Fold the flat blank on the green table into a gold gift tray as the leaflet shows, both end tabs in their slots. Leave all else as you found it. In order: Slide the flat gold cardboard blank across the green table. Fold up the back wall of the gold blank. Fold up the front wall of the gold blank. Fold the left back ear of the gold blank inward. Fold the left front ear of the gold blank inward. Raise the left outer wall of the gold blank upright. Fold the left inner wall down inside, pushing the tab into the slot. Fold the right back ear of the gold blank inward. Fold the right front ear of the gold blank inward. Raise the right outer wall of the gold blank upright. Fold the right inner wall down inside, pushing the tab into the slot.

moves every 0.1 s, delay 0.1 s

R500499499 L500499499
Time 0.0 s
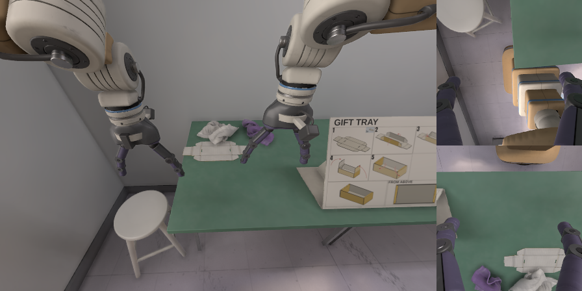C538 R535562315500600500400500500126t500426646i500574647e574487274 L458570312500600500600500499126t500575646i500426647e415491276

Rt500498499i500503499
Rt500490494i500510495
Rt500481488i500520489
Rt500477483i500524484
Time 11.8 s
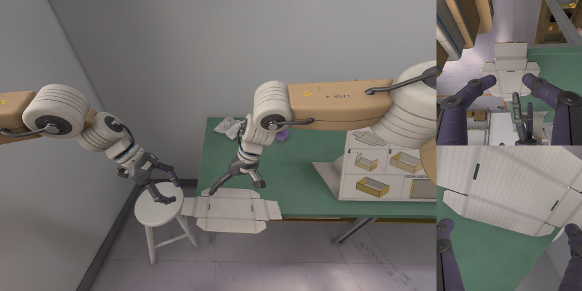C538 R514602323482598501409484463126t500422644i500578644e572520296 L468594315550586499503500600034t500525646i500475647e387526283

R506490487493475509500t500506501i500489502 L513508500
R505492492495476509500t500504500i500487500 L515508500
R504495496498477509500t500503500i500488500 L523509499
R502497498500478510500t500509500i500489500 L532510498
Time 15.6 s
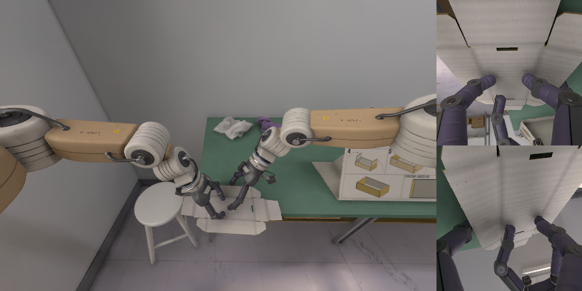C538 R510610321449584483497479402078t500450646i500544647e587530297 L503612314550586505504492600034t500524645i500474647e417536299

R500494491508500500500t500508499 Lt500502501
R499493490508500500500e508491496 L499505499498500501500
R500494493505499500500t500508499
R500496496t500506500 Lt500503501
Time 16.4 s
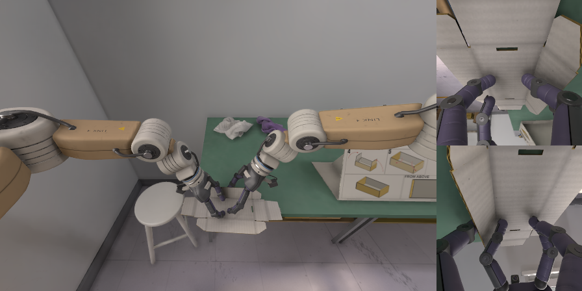C538 R510608319449586492497489401072t500456646i500544647e590527295 L503612315550586498504500600034t500524646i500474647e418537299

R501491501506500500500t500503500
R501486501512500499500
R500488490516500499500t500502500
R499495475518500499500
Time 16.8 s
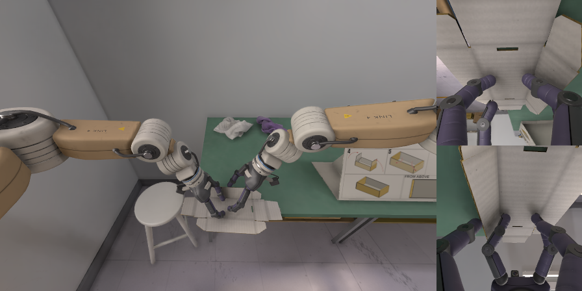C538 R510605318450587504497503400070t500458646i500544647e593523294 L503613314550587498504500600034t500525646i500475646e418537299

R499503463518501499500t500498500 Lt500504502
R499508459517501499500t500497500
R498514466514500500500t500497500
R498518477511499500500e486512508 Lt500504501
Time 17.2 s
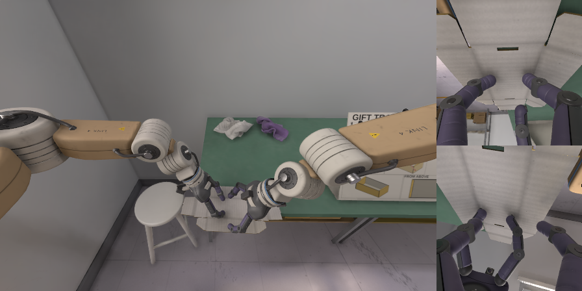C538 R510608304451583525496527404072t500455646i500545647e593524294 L503612315550587499503499600034t500525646i500475647e418537300

R500518492507500500500e492513506 L499504499
R500515504
R501507512499500500500
R501500515496500500500
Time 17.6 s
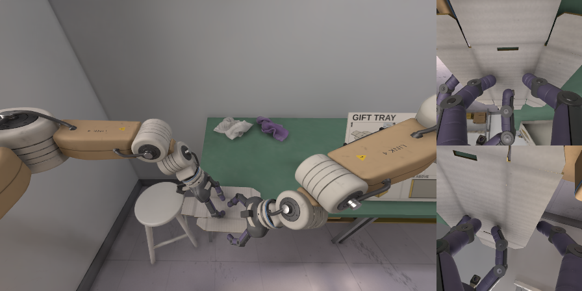C538 R510614304451582530496533406073t500455646i500545647e591528296 L504613315550587499503499600034t500525646i500475647e418537299

R501494513492500500500
R500491509489500500500
R500490508487500501500i500495500
R500490508487500501500i500493500
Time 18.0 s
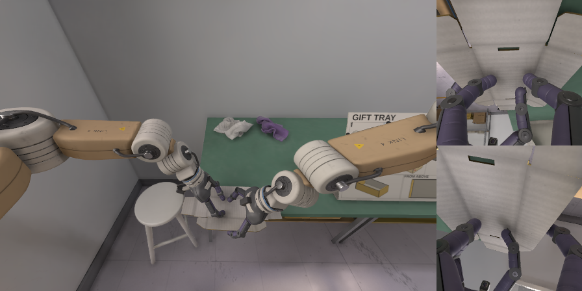C538 R510613308451585520497521402079t500455646i500551646e593527295 L503613315550587499503499600034t500526646i500476646e418537300

R500490509488500501500i500491500
R500491509489500501500i500489500
R500493506i500488500 Lt500502500
Ri500488500 Li500498501
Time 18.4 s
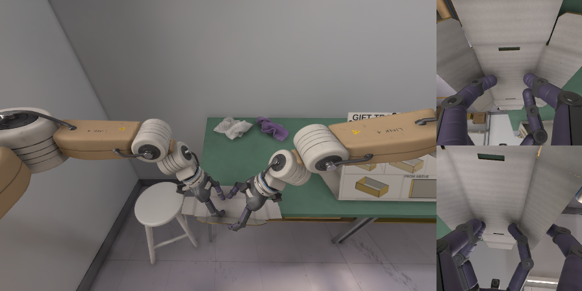C538 R510610311450586505497504400078t500455646i500550646e595527294 L504613315550587499503499600034t500527646i500476646e418537299

Ri500488500
Ri500488500 Lt500501500
Ri500488500 Li500497501
Rt500495500i500494501 Lt500500501
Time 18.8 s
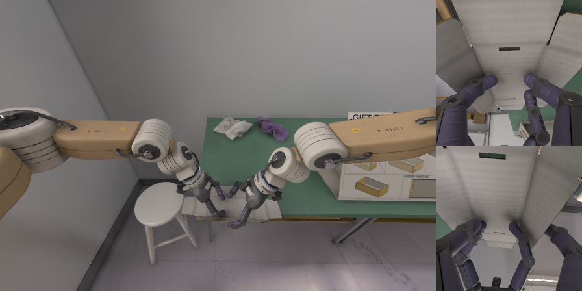C538 R510610311450586505497504400076t500455646i500547646e595527294 L504613315550587499503499600034t500527646i500477646e418537299

R500495505501500500500t500483500i500508502 Li500496501
R500491510503500500500t500472500i500524502
R500492510504500500500t500467494i500538492 Lt500500501
R499497505503500500500t500474491i500539484
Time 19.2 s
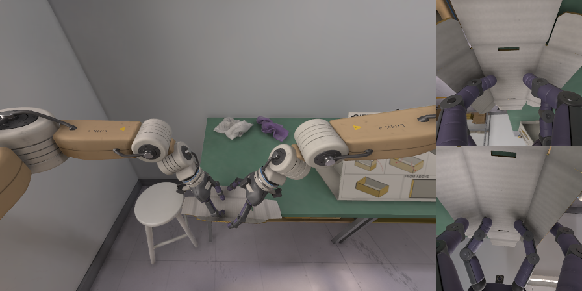C538 R510608313449586507497506400118t500432646i500566648e595526294 L503613315550587499503499600034t500526646i500475646e418537299

R498502502t500484492i500526485
R497505501499500499500i500507494 Li500497501
R497507500497500500500t500497498i500497501
R498509499496500500500t500498499i500494503 Lt500501500
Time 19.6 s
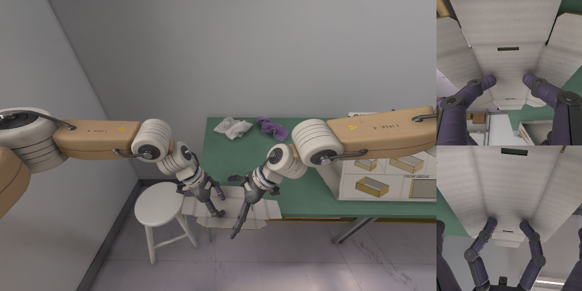C538 R510609315450586507497507400126t500410637i500593635e594526294 L503613315550587499503499600034t500526646i500475646e418537299

R499511499496500500500t500500499 Lt500500499
R500511499497500500500 Li500497502
R500508499t500501500
Li500496502
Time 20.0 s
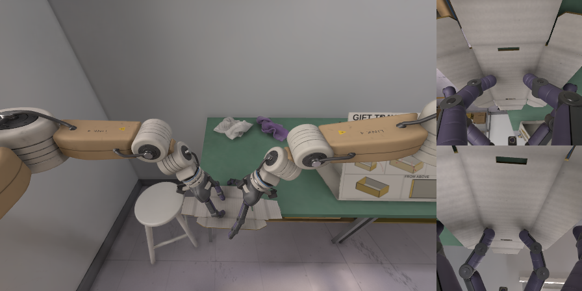C538 R509614314450586503497502400126t500410636i500589637e592530295 L504613315550587499503500600034t500526646i500476646e418537299

Lt500499501
hold
Rt500504503i500496503 L498503498t500503501i500491502
R501496499t500513508i500487508 L496493498t500518500i500477501
R502492499t500513508i500487508 L494480499t500534498i500460498
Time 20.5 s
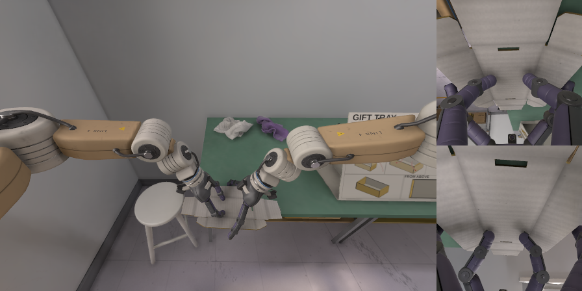C538 R509614314450586503497502400126t500415640i500585640e592530295 L503612315550587499503500600045t500531647i500469648e417536299

R502490499t500511506i500488506 L490469501500500499500t500534498i500462497e490481495
R502490499t500500499i500495502 L485467501500500498500t500517499i500483498e483480493
R501491499t500504501i500487504e501492498 L480476501500500497500t500503501i500499500
R501492499499500500500t500511503i500478506 L478488501500500496500t500497501i500505501
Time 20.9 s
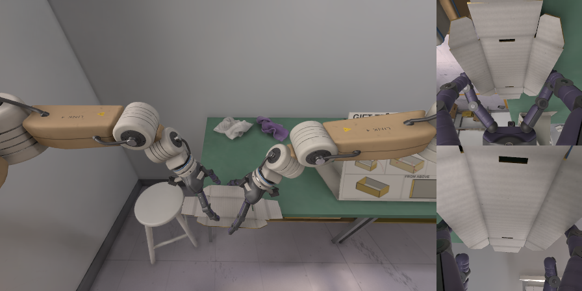C538 R510611314450586503497502400126t500420643i500579644e593528294 L498601315551586499503499600108t500561645i500437646e413530297

R500493500t500513505i500480506 L479495501499500496500
R500494502498500500500t500521507i500476507 L482497502499500497500i500502500
R501495506t500519506i500480505 L486499503500500498500
R501496509t500517504i500480503 L491500503
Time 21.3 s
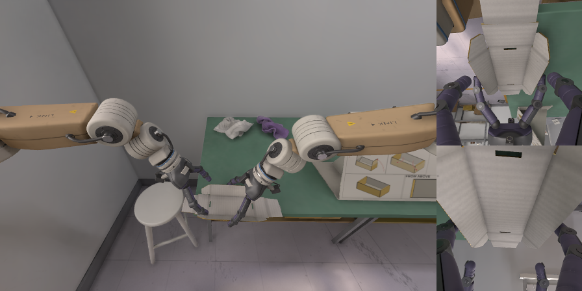C538 R511608315450586501497500400116t500432647i500564649e594525294 L491599316555583498503500600101t500558646i500441647e403530294

R501498512t500514502i500481502 L493501505500501499500
R501499514i500480502 L494502508
R501501515t500509500i500481501 L495503511500500499500
R500502514t500510499i500483499 L497504512
